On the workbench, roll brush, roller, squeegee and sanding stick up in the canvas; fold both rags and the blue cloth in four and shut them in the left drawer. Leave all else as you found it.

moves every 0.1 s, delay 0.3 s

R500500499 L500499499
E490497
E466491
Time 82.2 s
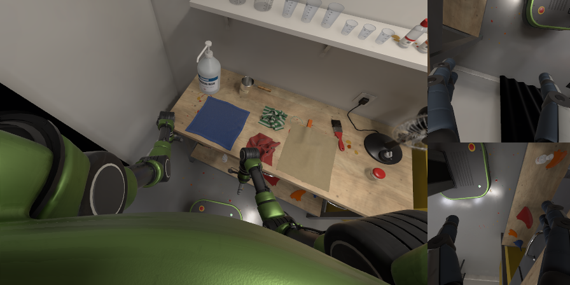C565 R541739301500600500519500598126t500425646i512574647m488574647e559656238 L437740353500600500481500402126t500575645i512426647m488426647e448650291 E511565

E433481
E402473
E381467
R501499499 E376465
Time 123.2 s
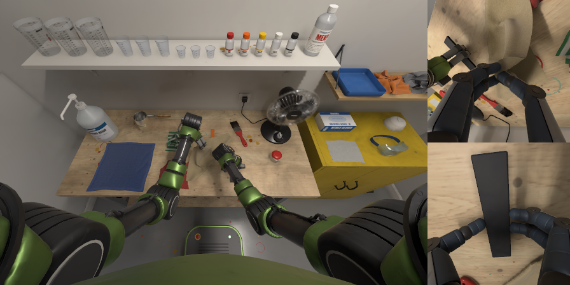C558 R530736346501600500400501498032t500473629i512523631m488523631e546654270 L484701369531594487434532568000t500504645i512495646m488495646e457650281 E500558

R527499488500490500500
R527499489500491500500
R526499489500492500500
R526499490500492500500
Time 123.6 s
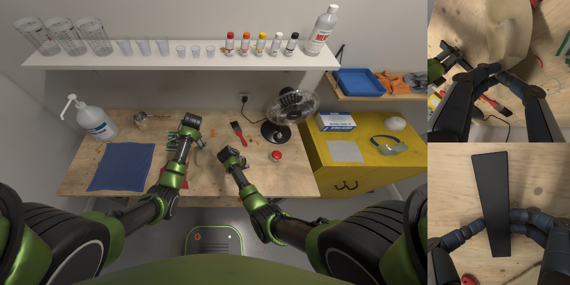C558 R537735344500600500401500486032t500473629i512523631m488523631e550656264 L484701369531594487434532568000t500504645i512495646m488495646e457650280 E500558

R527499489500492500500
R527499490501492500500
R528499490501492500500
R528499490501491499500
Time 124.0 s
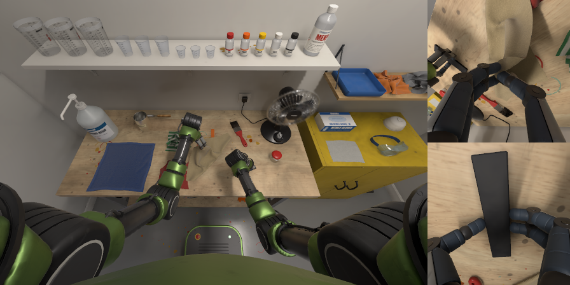C558 R546735341500600500403500476032t500473629i512523631m488523631e554657256 L484701369531594487434532568000t500504645i512495646m488495646e457650281 E500558

R528499491500491499500
R527499492500491499500
R527500493500491500500
R527500493500490500500
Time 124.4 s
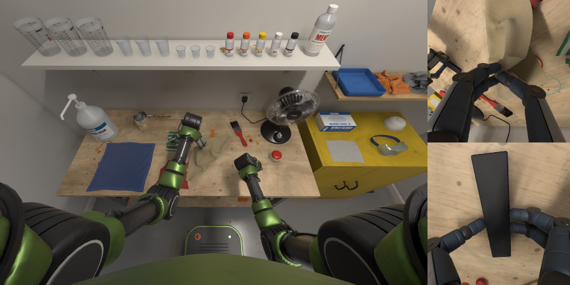C558 R556735337500600500406500466032t500473629i512523631m488523631e557658249 L484701369531594487434532568000t500504645i512495646m488495646e456650281 E500558

R528499493500490500500
R528499493501490500500
R528499493501490499500
R528499493501490499500
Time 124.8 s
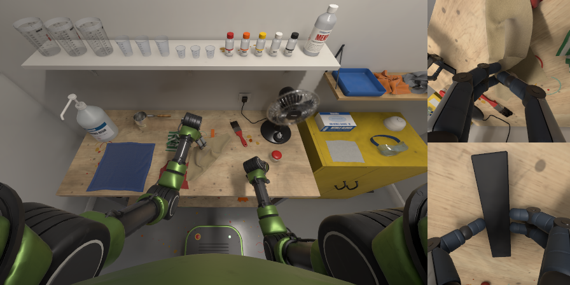C558 R566735335500600500411500455032t500473629i512523631m488523631e558658244 L484701369531594487434532568000t500504645i512495646m488495646e456650281 E500558

R528499494500491499500
R528499494500491500500
R528499495500491500500
R528499495501490500500
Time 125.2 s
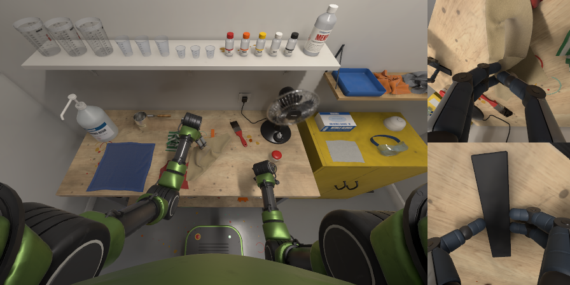C558 R576735333500600500417500444032t500473629i512523631m488523631e557658239 L484701369531594487434532568000t500504645i512495646m488495646e456650281 E500558

R525499496501491500500
R522499496500493499500
R517499497500495499500
R512499497500496499500
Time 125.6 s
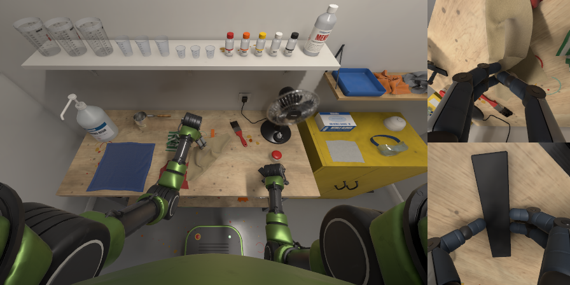C558 R586735332500600500424500435032t500473629i512523631m488523631e556658238 L484701369531594487434532568000t500504645i512495646m488495646e456650281 E500558

R507499498
hold
hold
hold
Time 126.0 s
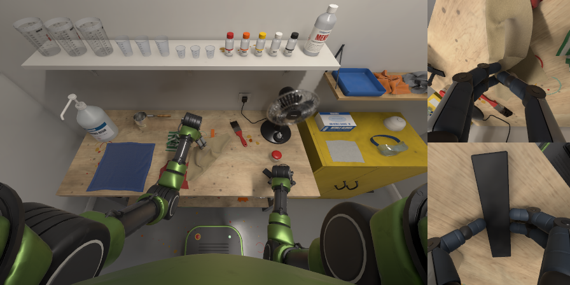C558 R592735331500600500428500430032t500473629i512523631m488523631e555658238 L484701369531594487434532568000t500504645i512495646m488495646e456650281 E500558

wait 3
R498500499
hold
hold
R500499499
hold
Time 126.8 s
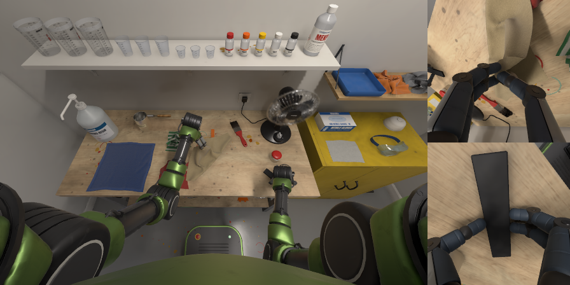C558 R593735331501600500430500429032t500473629i512523631m488523631e555658238 L484701369531594487434532568000t500504645i512495646m488495646e456650281 E500558

hold
L506497494502500501500
L514495489503500502500
L524494482505499503500
L531493477507499504500
